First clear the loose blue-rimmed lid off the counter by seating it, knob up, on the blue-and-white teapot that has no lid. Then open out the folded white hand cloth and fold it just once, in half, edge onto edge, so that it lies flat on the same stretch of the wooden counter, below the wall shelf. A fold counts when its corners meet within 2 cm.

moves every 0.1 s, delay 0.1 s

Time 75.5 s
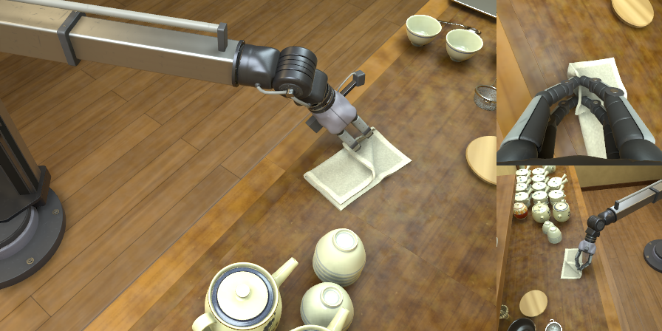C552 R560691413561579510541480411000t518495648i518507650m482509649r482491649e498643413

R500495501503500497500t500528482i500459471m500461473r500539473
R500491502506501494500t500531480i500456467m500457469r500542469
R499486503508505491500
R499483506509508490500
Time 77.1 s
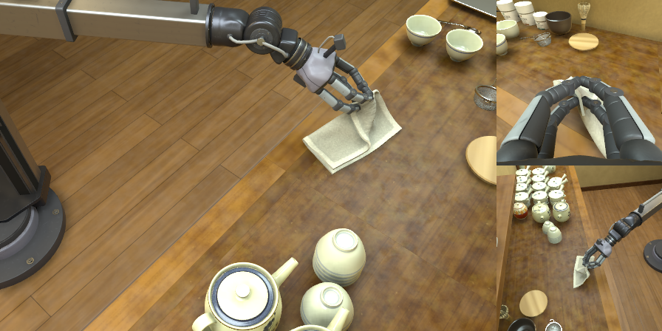C552 R560675426582552475471499404000t518497647i518506649m482509648r482493648e486643446

R500503510501518501500
R501505509502518503500
R501509508503517504500
R500511507504516506500
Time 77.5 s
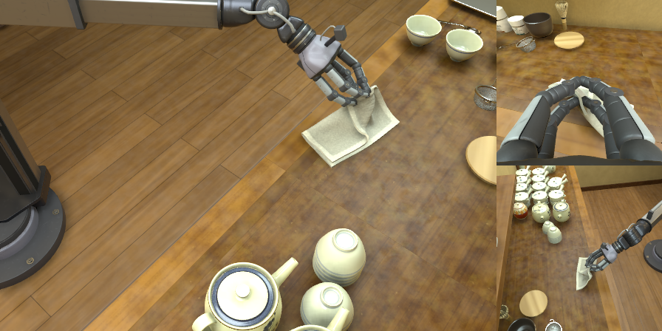C552 R560676430571555456448500415000t518497647i518506649m482509648r482493647e492643459

R500513508505516506500
R500515507506516507500
R500517505508514508500
R500518504509513508500
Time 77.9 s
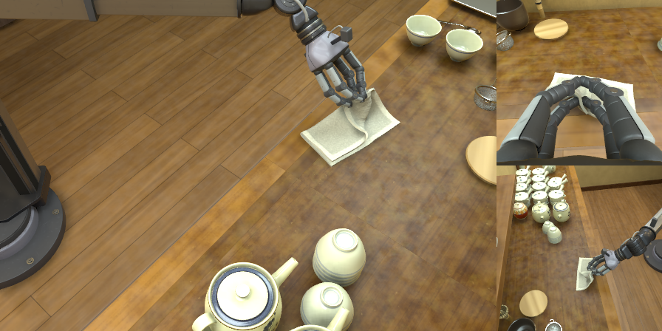C552 R559682432554564446429500429000t518497647i518506649m482509649r482494647e502643466

R500515503508509507500
R501512502507506506500
R500507500
hold
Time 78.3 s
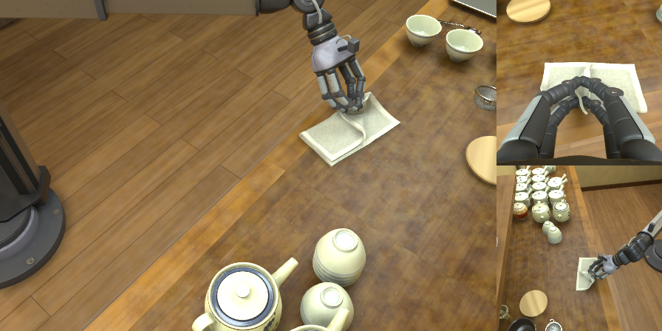C552 R559688434541574447421500438000t518497647i518506649m482509649r482494647e509643466

hold
hold
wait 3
R501501498500496501500
R501502496501491502500
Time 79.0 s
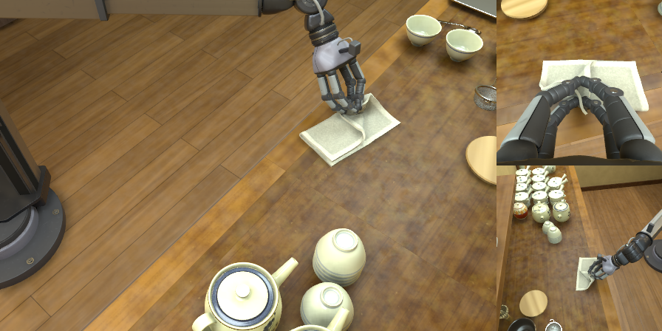C552 R559689433542575449423499437000t518497647i518506649m482509648r482494647e509643465

R500503493501486503500
R500503491501484503500
R501502490500483503500
R501502491500482502500
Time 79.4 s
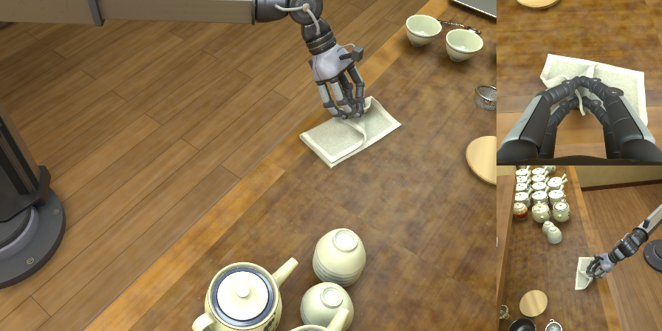C552 R560690430549577459439497421000t518497647i518506649m482509648r482493647e505643457

R500501491499482502500
R500501490498482502500
R500501490498482502500
R500500490498482501500
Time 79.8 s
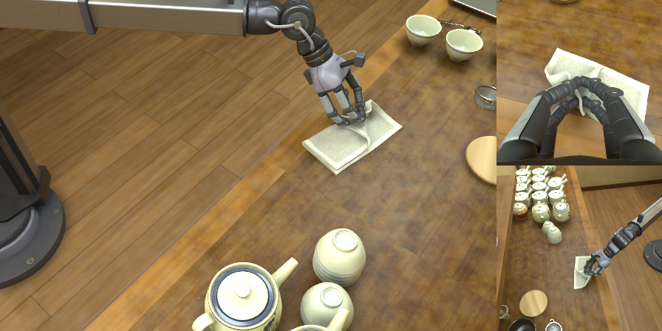C552 R560691427556578472462494408000t518497647i518506649m482509648r482493647e501643447

R500500489498482501500
R500500490497483502500
R500500490497483501500
R500500490497482501500
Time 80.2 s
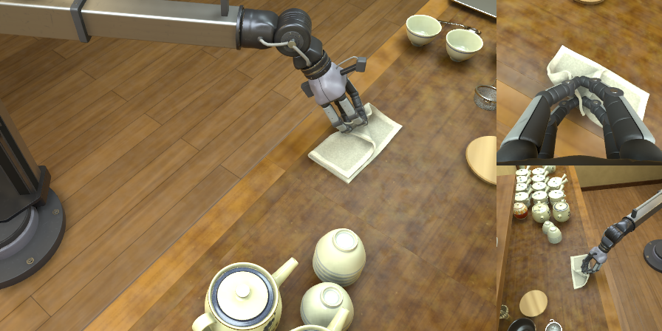C552 R560690423560578484487489401000t518497647i518506649m482509648r482493647e498642436

R500501490496482501500
R500501490496482501500
R499501490496482500500
R499500490497482500500
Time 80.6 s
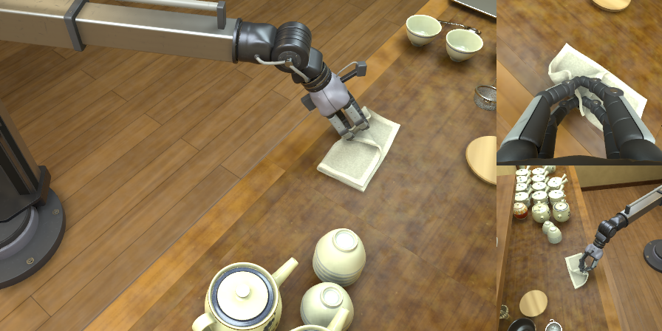C552 R560691419562578496513484402000t518497647i518506649m482509648r482493647e497643426

R499500489497482500500
R499500489497482500500
R499501492498486500500
R500501494498490500500
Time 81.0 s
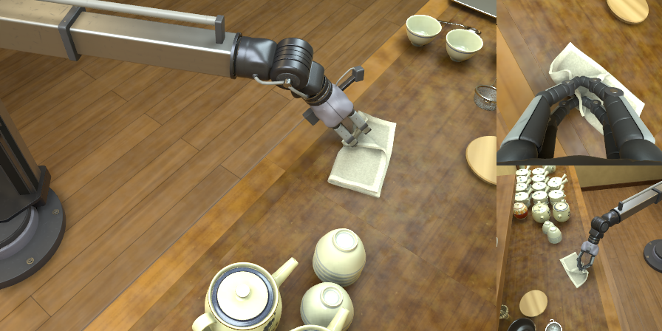C552 R560691415561578508537480409000t518497647i518506649m482509648r482493647e497642416

R500500496499494499500
hold
R500501500500500500500
hold
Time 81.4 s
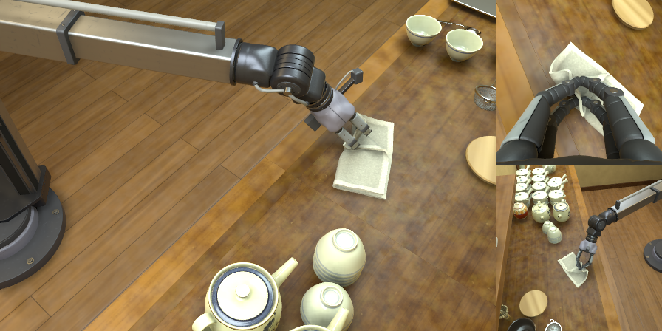C552 R559691414561578510541479411000t518497647i518506649m482509648r482493647e498642414

hold
R503500501500501499500
R506500502500503499500
R508500503500505500500
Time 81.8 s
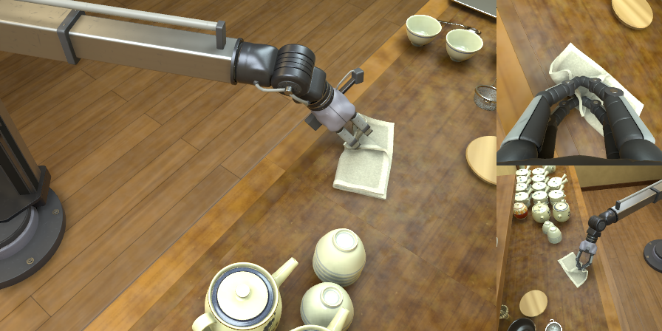C552 R561691415562578509539479410000t518497647i518506649m482509648r482494647e498643415

R510499503500506500500
R511499503500506500500
R511500502500505500500
R509500502500504500500
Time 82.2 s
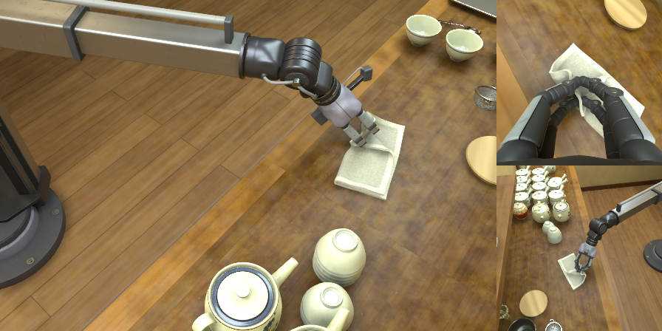C552 R565690416562578504531479407000t518497647i518506649m482509648r482494647e502642419

R507500501500503500500
R503500501500502500500
hold
hold
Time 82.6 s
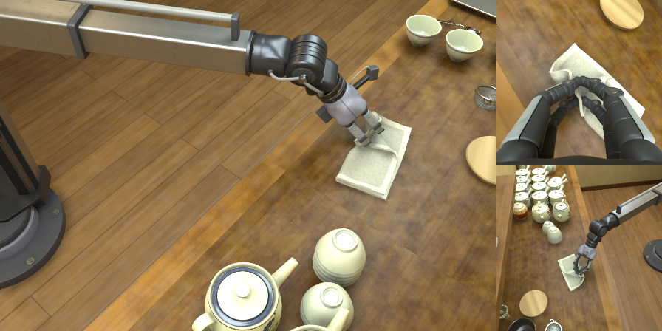C552 R567690416562578502528479406000t518497647i518506649m482509648r482494647e504642420

hold
R501500500t500526483i500460471m500461473r500537475
R501500499t500512492i500477485m500477486r500520488
R501500498499500499500t500494498i500500495m500498496r500500497
R501500498498500499500t500488499i500509498m500506498r500492499
R501499498497500499500t500490500m500506499r500490500
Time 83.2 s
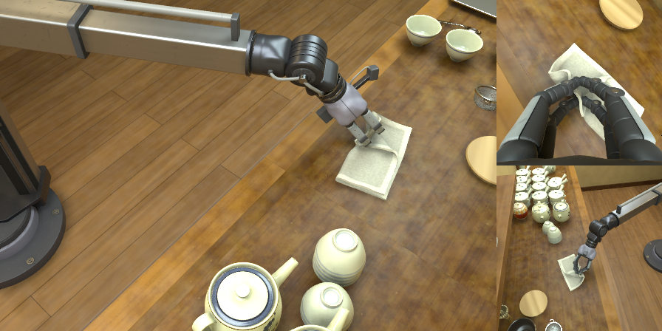C552 R567690416563578501528478407000t518494646i518507646m482510647r482493646e504643420

R501498499496500499500m500507500r500490501
R500497500495500499500m500503500r500493501
R500496500494500498500
R500495500494500497500m500499500r500501500
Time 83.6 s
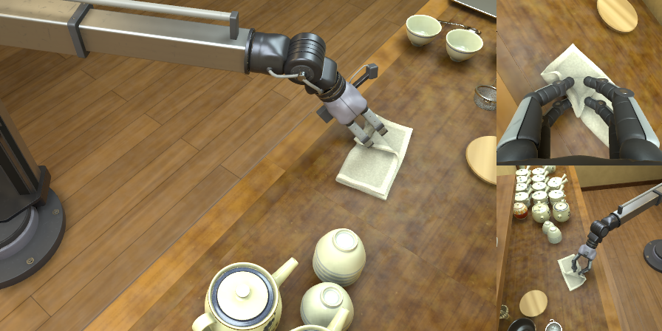C552 R567689415564577496528472408014t518485646i518515647m482516646r482482646e503642423

R499496500496499496500
R499497500r500503500
R499499500499500499500
hold
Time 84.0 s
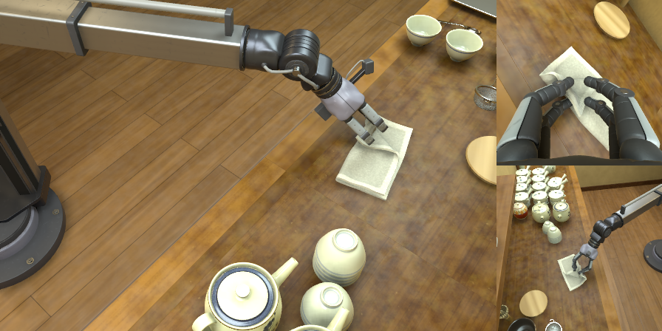C552 R567688415567573493527466410014t518485646i518515647m482515646r482484646e501643424

R500499500
hold
Rt500502500i500497500m500498500r500503500
R501500501500500501500t500505500i500494500m500496500r500505500
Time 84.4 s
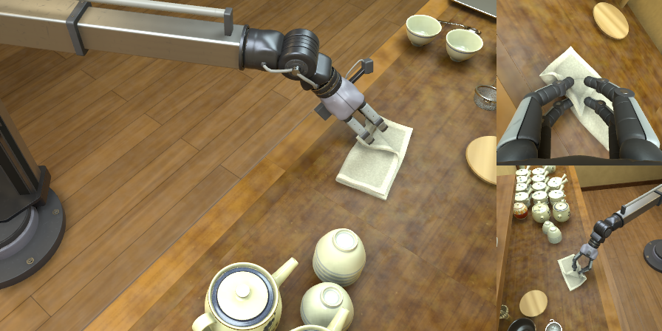C552 R567688415568573492527465410013t518486646i518515647m482515646r482485647e501643425

R501501502m500496500
R501501503500500501500t500505500i500494500m500495500r500505500
R500501503t500505500i500494500m500495500r500505500
R501501502t500505500i500494500m500495500r500505500
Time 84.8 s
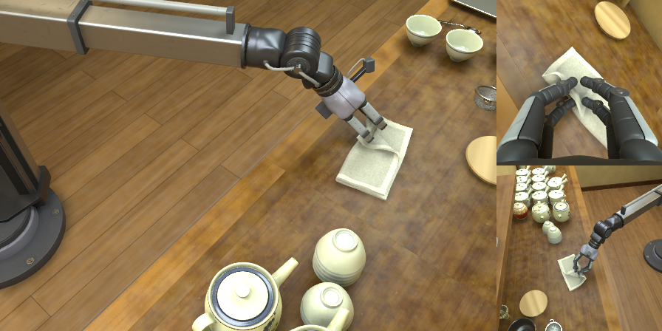C552 R567688416567574492528466410000t518492646i518508647m482510647r482491647e502643426

R501501502t500505500i500494500m500495500r500506500
Rt500505500i500493499m500494500r500506499
Rt500506500m500493499r500508499
Rt500506499m500491498r500508498
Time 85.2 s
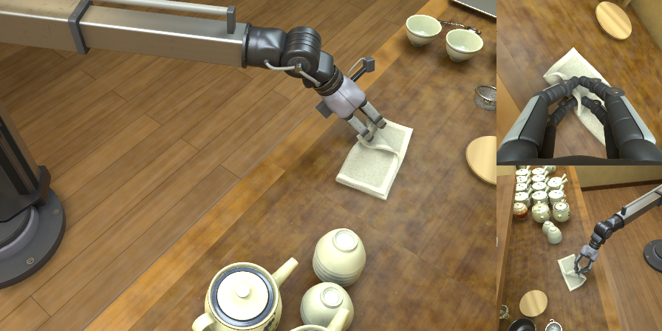C552 R568688417567574492528466410000t518494648i518506649m482509649r482491649e502643426

Rt500509496i500486494m500487494r500514494
Rt500520489i500470483m500471484r500529484
Rt500529481i500458470m500459471r500541471
Rt500530480i500456467m500457469r500543468
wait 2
R498497501503500498500
R497493502506500495500
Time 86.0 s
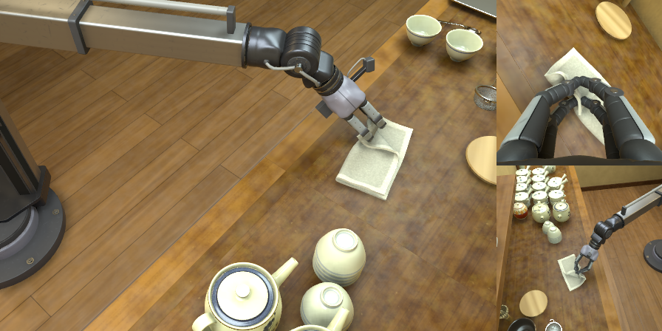C552 R567688417568573494527467410000t518497647i518506649m482508648r482493648e501643426

R495489502509501493500
R493487503511502491500
R492486505512503490500
R492486507511504491500
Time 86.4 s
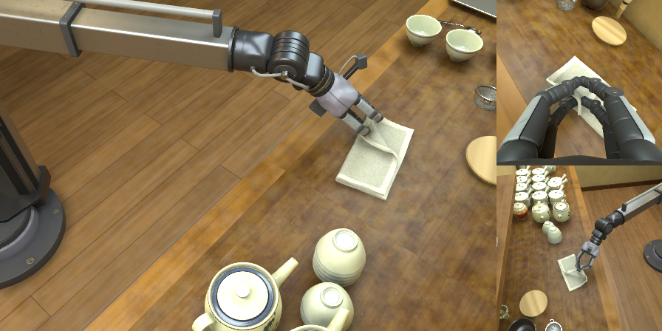C552 R565683419576565502521478405000t518497647i518506649m482508648r482493648e494643422

R494488506509504493500
R495491505506503495500
R498495503503502497500
hold
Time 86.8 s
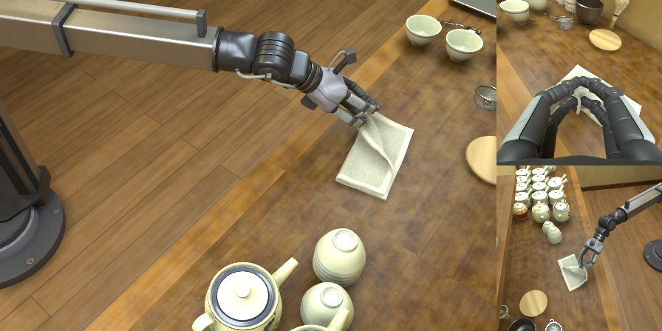C552 R563679421581559504515486402000t518497647i518506649m482508648r482493648e489643423

hold
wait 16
R498496503502503498500
R496492508504507496500
R493490513505510494500
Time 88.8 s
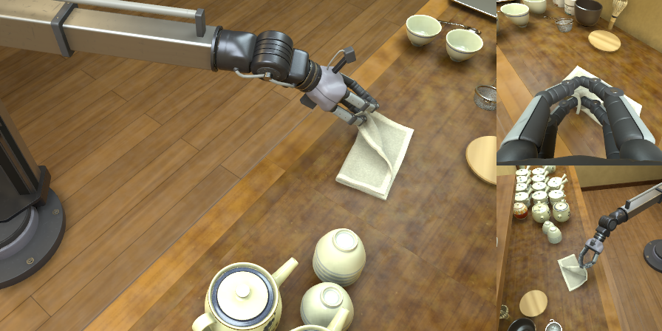C552 R562678422582557503512488401000t518497647i518506649m482508648r482493648e487643426

R493490516506513494500
R492495517506515497500
R492501518505516500500
R492506519505516503500
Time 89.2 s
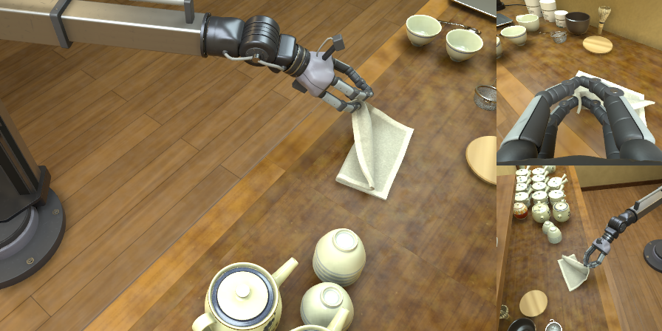C552 R559675428585552491492496400000t518497647i518506649m482508648r482493648e482643439

R492510518505515505500r500542469
R492514516504515508500
R493518516504514510500
R494520513504512512500
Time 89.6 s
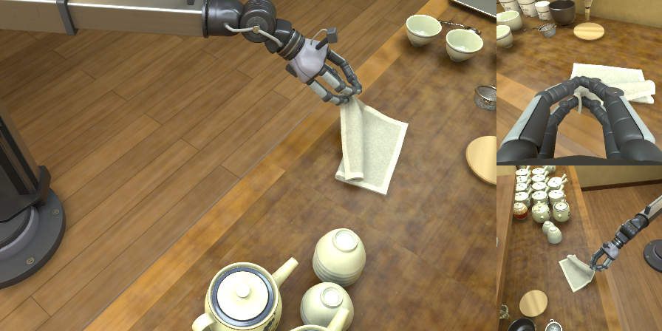C552 R555680435576560476470500405000t518497647i518506649m482508648r482493648e484643453

R495520510505509513500
R496517506505506511500
R498513503504504508500
R499508502502502505500
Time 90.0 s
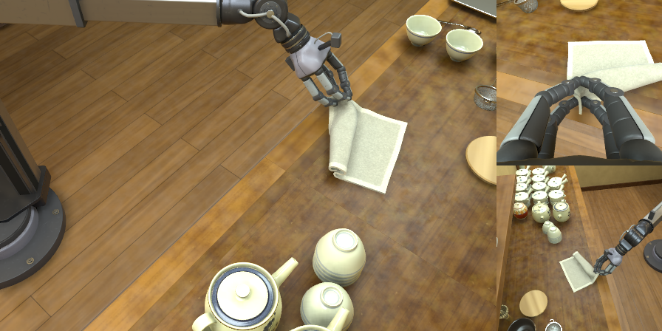C552 R553688439562574472459500409000t518497647i518506649m482508648r482493648e490643457

hold
hold
hold
hold
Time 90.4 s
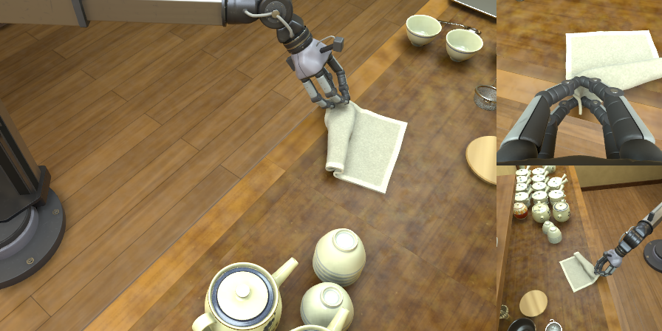C552 R553689439559575472458500409000t518497647i518506649m482508648r482493648e491643457

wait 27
Ri500457468
Rt500523485i500462474m500463475r500536475
R500500500501501500500t500504494i500485489m500485489r500515490
R501500501t500485499i500512497m500510497r500489498
R501499502500500500500t500480500i500521499m500518499r500481499
R502499504t500481501m500520500r500478500
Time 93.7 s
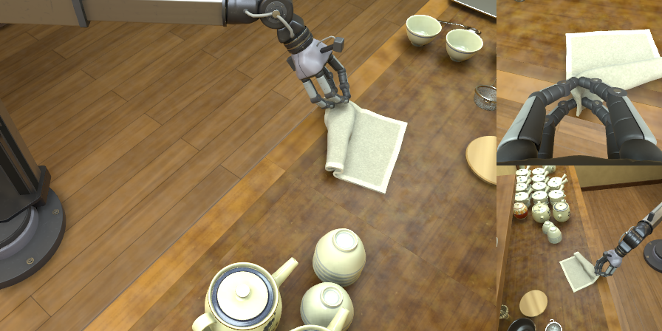C552 R553689439560575472457500410012t518485646i518513646m482515645r482486646e491643458

R502498506500500499500m500513501r500486501
R503497508499500498500t500496500i500505500m500504500r500495500
R503494509498500496500
R502490508497500494500r500501500
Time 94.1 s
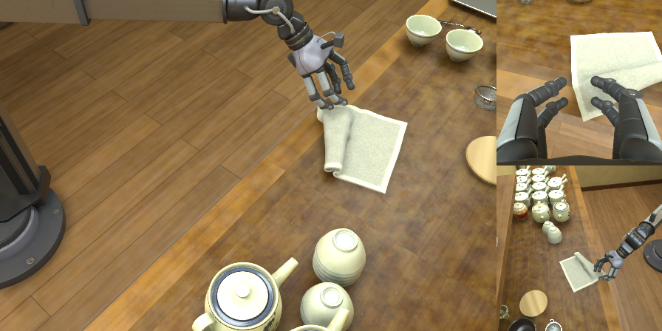C552 R554688442562573471457500410036t518474647i518526647m482527646r482473646e491643461

R501485506496500491500
R498481503494500489500
R497479500494500488500
R498486500496500492500
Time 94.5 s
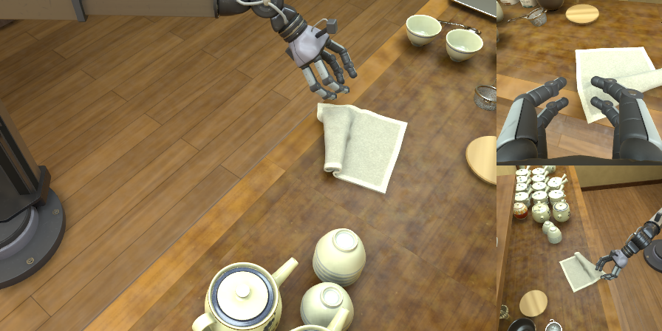C552 R554680444572561466457500409036t518474647i518526647m482526646r482474646e485643465

R499494500
hold
hold
R499499488500499499500
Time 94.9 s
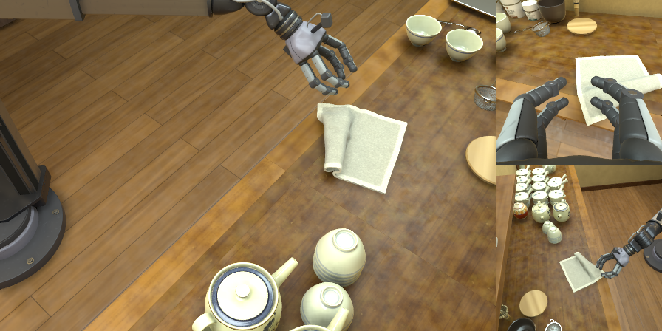C552 R554678444574558466457500409036t518474647i518526647m482526646r482474646e483643465

R497498475501497499500
R495498462501496498500
R494498456501495498500
R494499452502495499500
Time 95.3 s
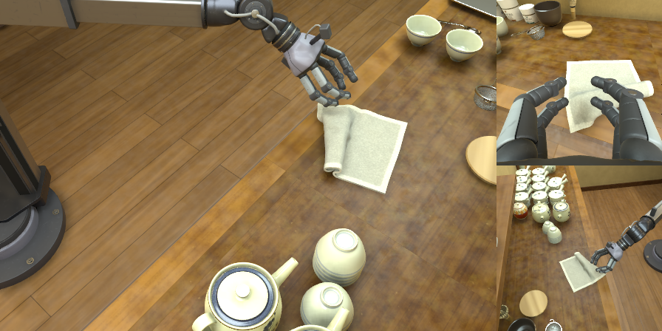C552 R552678430577557470462502407036t518474647i518526647m482526646r482474646e480643450

R494500451502494499500
R494501453502494500500
R494502452502494501500
R495505453504494502500
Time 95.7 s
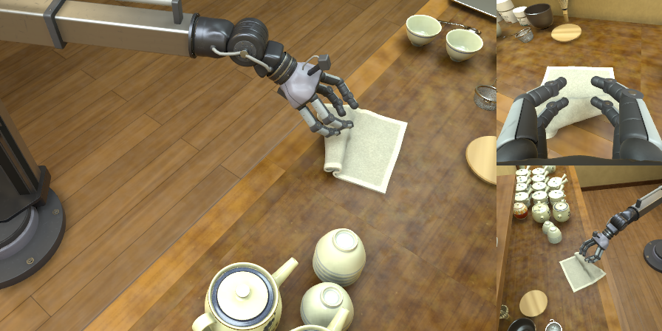C552 R550678409579558479471505405036t518474647i518526647m482526646r482474646e477643427

R496509456505494505500
R498516465506495509500
R500521479506496513500
R502520490505497513500
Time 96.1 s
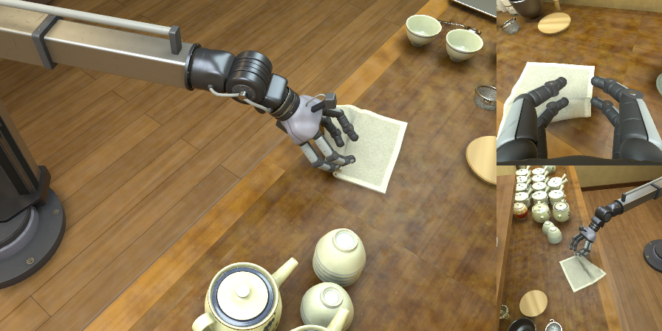C552 R549684395573568490477510403036t518474647i518526647m482526646r482474646e481643408

R502515496503499510500
R501507500501500505500
R500502501500500502500
hold
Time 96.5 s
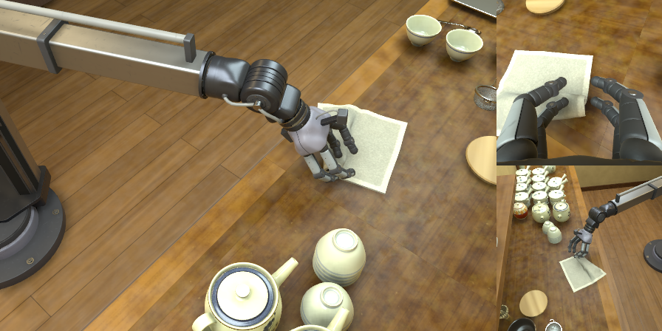C552 R550689394566575493477510403036t518474647i518526647m482526646r482474646e485643405

R500500500
R500500500t500503500i500497500m500498500r500502500
R500500501t500505500i500495500m500496500r500504500
R500501501501500501500t500505500i500495500m500496500r500504500
R501501502t500505500i500495500m500496500r500504500
R501500502t500505500i500495500m500496500r500504500
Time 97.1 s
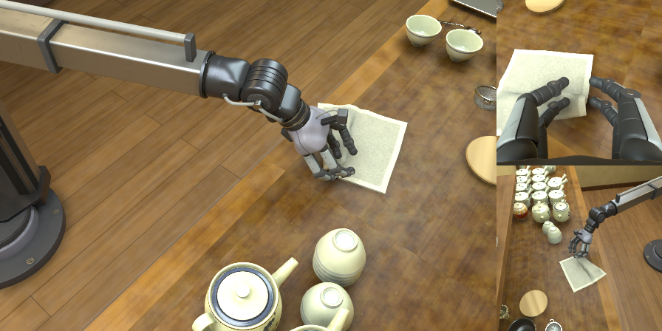C552 R550689394565575493477511403027t518479647i518521647m482523646r482477646e485643406

R501499503t500505500i500495500m500496500r500504500
R500499502t500505500i500495500m500496500r500504500
R500499502499500499500t500505500i500495500m500496500r500504500
R500499502t500505500i500495500m500496500r500504500
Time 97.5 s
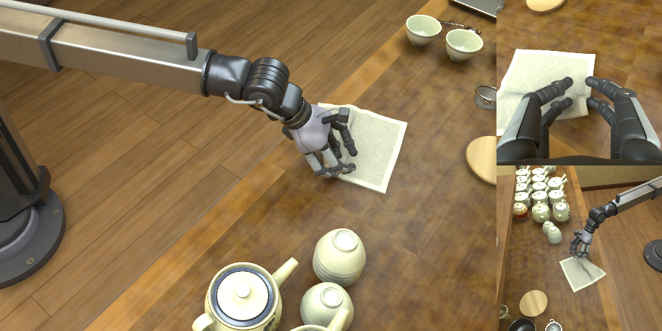C552 R550689395565575493477511403015t518485647i518516647m482519646r482482646e485642407

R500499502500500499500t500505500i500495500m500496500r500504500
R500498501500500499500t500505500i500494500m500496500r500504500
R500498501t500505500i500494500m500496500r500504500
R500499501500500499500t500505500i500494500m500496500r500504500
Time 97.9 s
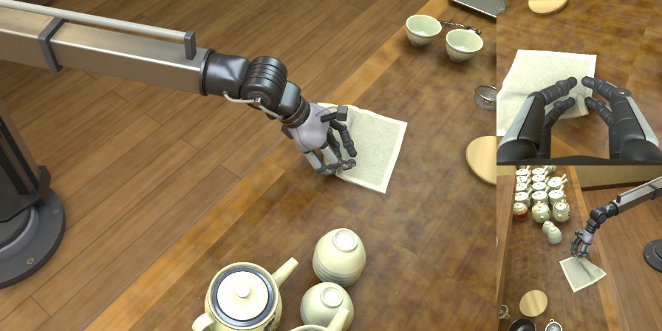C552 R550688396567574493477511403003t518491647i518510647m482514646r482486646e485643407

Rt500505500i500494500m500495500r500505500
Rt500505500i500494499m500495500r500505500
Rt500506499i500493499m500495500r500505500
Rt500506499m500495500r500505500
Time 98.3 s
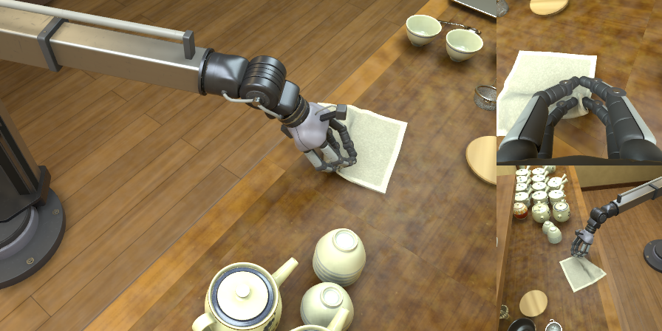C552 R550688396567574493477511403000t518495648i518507648m482510647r482491647e484643407

Rm500494500r500506500
Rm500493499r500507499
Rm500492498r500509498
Rt500507497i500489495m500491496r500509496
Rt500516491i500476487m500478488r500522488
Rt500525485i500463477m500465478r500535478
Rt500531479i500456467m500458469r500542469
Rt500530480m500458470
Ri500457468
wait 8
R500499500
R501496500e500496500
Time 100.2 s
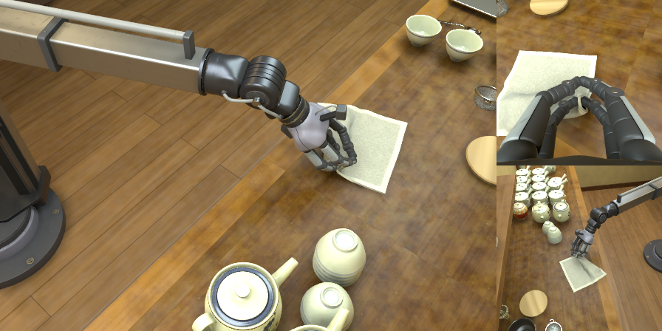C552 R550688396567574493477511403000t518497647i518506648m482508648r482492648e484643408

R500489500e501488500
R500481500e500482501
R500477500e500478500
R500481500e500481500
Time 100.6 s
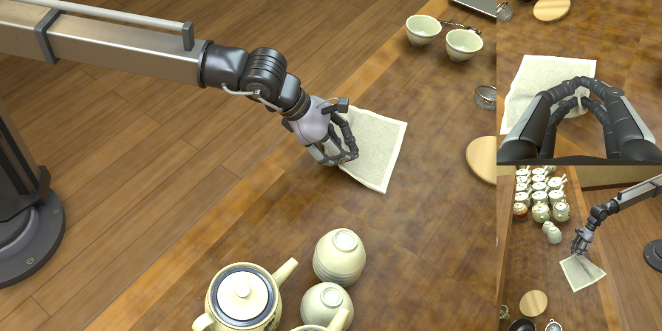C552 R550681396567574493477511403000t518497647i518506648m482508648r482492648e485636407

R500490500e500489500
hold
hold
hold
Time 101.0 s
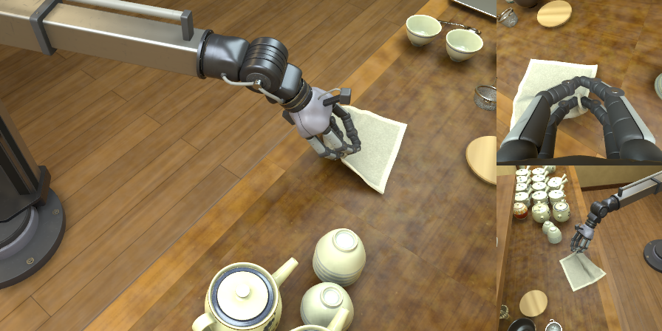C552 R550678396567574493477511403000t518497647i518506648m482508648r482492648e485633407

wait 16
R500501500503500500500t500529481i500458469m500459471r500541471
R500502499508499501500t500520487i500467479m500468480r500532480
R501503498511499502500t500502496i500489492m500489493r500511493
R501503498512499502500t500489499i500506497m500505498r500495498
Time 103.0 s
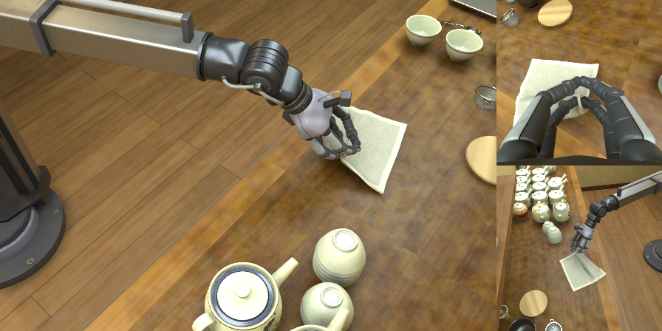C552 R550679396567575499478518404000t518497647i518506648m482508648r482492648e485633403

R502503500513498503500t500489500i500509499m500507499r500493499
R502503501513498504500m500508500r500492500
R502503501512497505500i500506501m500505500r500495500
R502503502511497505500m500501500r500498500
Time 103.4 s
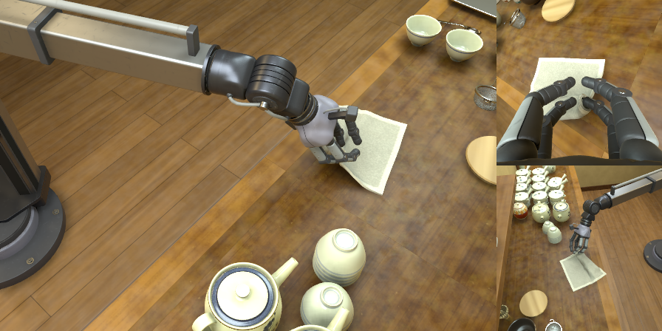C552 R551680397562577514479534408012t518486647i518514647m482515646r482485647e489633395

R502502502507498503500
R501501503r500501500
hold
R500500501500500500500
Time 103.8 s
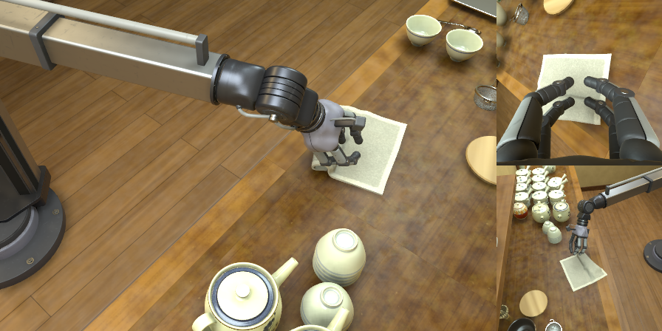C552 R551681398559578522479541411014t518485647i518515647m482515646r482485646e491633392

hold
hold
R500500500
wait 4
R500500501498496499500t500495500i500505500m500505500r500494500
R499500502495492498500t500491500i500509500m500509500r500491500
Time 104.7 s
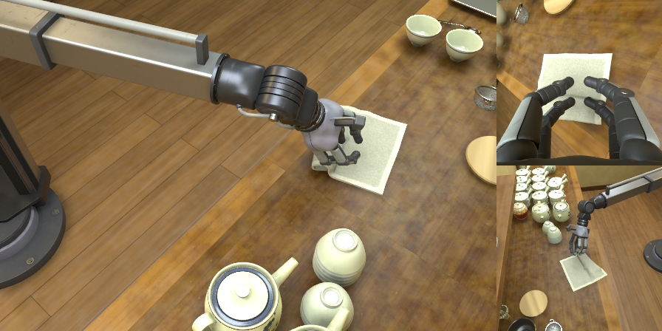C552 R551681398559578522481540410016t518484647i518516647m482516646r482484646e491633392

R499500502493489498500
R499500503492487497500
R499500503492485497500
R498500503492485497500
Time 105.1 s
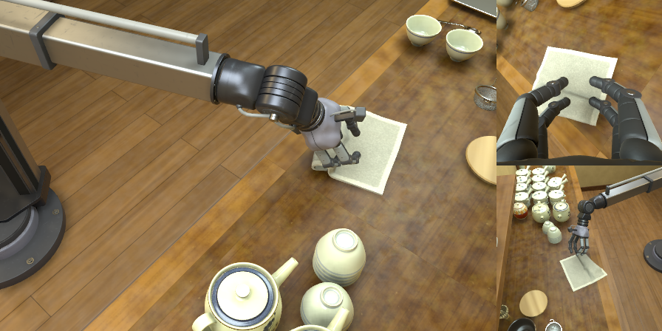C552 R551681399558578525501530404032t518476647i518524647m482524646r482477646e491633392

R498500503492485497500
R498500504492485497500
R498501504493485497500
R498502503493484498500
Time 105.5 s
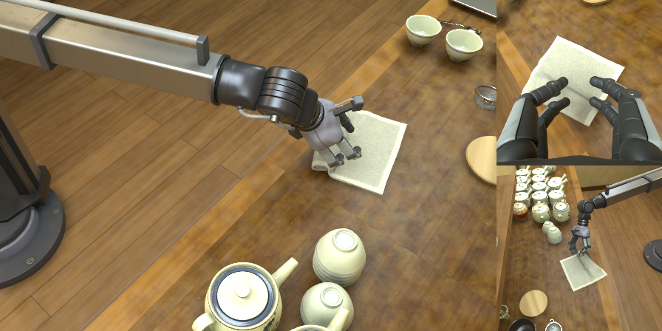C552 R550681401556578528523518404032t518476647i518524647m482524646r482476646e492633392

R498503503493484499500
R498503503492484498500
R498503504492485498500
R497503504492485499500
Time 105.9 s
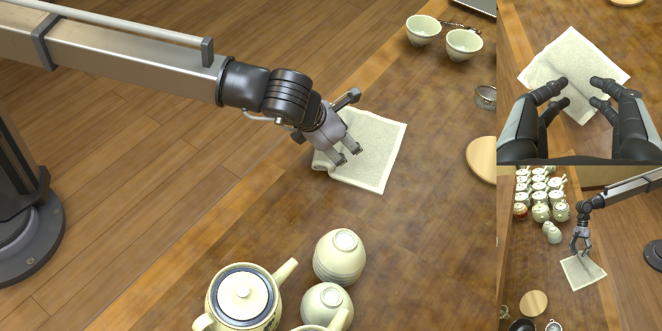C552 R548682402551580532546506411032t518476647i518524647m482524646r482476646e494633391

R497504503492485499500
R498505503491485500500
R498509504490487503500
R500512505489490506500
